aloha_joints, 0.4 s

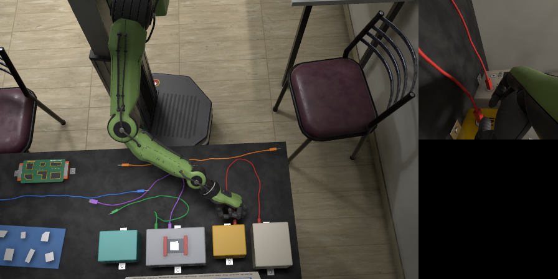R joints -12 51 70 -13 7, 423 -630 55, 19 -67 -71, 98 19 8, 10, tips 20 29 107, 17 65 108, 7 44 68, -10 41 60. Torso joints 754. Base. Camera 399 -901 1471, -6 37 -93, 99 12 -2
[-0.217, 0.882, 1.213, -0.221, 0.127, 0.11, 0.020, 0.029, 0.107, 0.017, 0.065, 0.108, 0.007, 0.044, 0.068, -0.010, 0.041, 0.060, 0.754, 0.000, 0.000, 0.000]

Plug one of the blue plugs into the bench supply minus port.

[-0.470, 1.034, 1.376, -0.136, 0.568, 0.12, 0.018, 0.028, 0.106, 0.017, 0.066, 0.108, 0.007, 0.043, 0.074, -0.010, 0.040, 0.065, 0.754, 0.000, 0.000, 0.000]
